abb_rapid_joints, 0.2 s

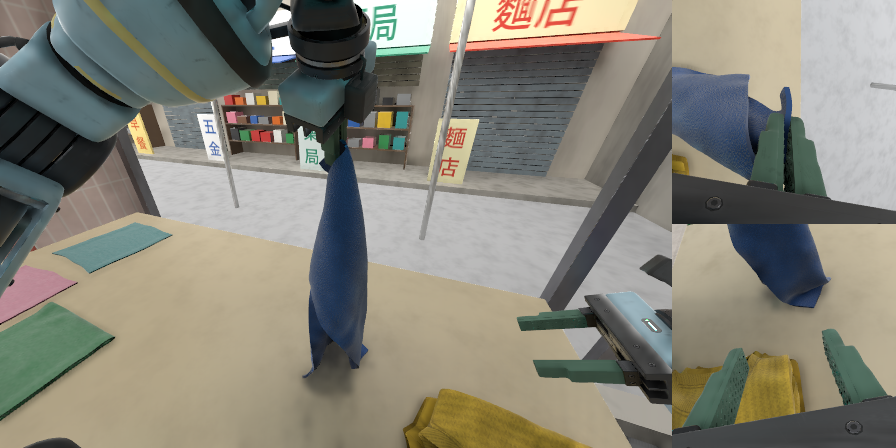R joints 99 60 -63 107 128 -61 -53, 490 -162 1022, 1 87 -50, 100 -1 1, 59. L joints 152 27 -78 95 87 -111 -38, 520 146 1251, 54 17 -83, 83 -24 50, 3. Torso joints 385. Base. Head 20 28. Camera 208 31 1316, 83 30 -47, 34 -94 0
T_ROB_R: MoveAbsJ [98.7,60.3,-62.6,107.0,128.5,-61.1,-53.4], vmax, fine, tool0;
T_ROB_R: g_MoveTo 59.5;
T_ROB_L: MoveAbsJ [152.1,27.1,-78.3,94.5,87.3,-110.6,-37.7], vmax, fine, tool0;
T_ROB_L: g_MoveTo 3.5;
Set_torso [384.8];
Set_base [0.0,0.0,0.0];
Set_head [19.9,28.0];

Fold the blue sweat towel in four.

T_ROB_R: MoveAbsJ [98.9,60.3,-62.5,107.1,128.5,-61.1,-53.2], vmax, fine, tool0;
T_ROB_L: MoveAbsJ [152.9,27.6,-79.0,95.6,86.1,-108.4,-44.1], vmax, fine, tool0;
T_ROB_L: g_MoveTo 5.3;
Set_torso [383.7];
Set_base [0.0,-0.1,0.0];
